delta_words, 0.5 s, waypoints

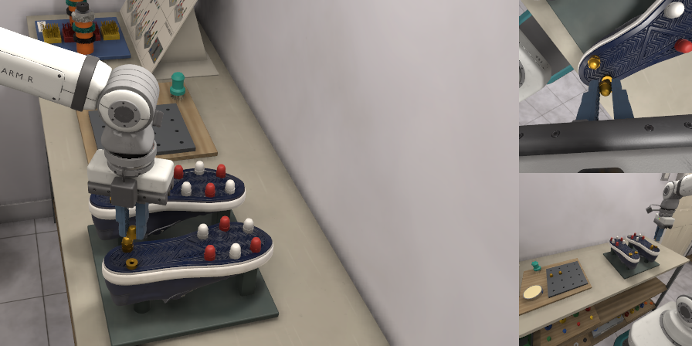R -122 685 752, 1 100 0, 99 -1 -14, 15. Base. Camera 1663, 6 60 80, 100 -10 0

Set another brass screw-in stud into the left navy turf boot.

R right 1 down 6 near 15 ccw 1 close 15
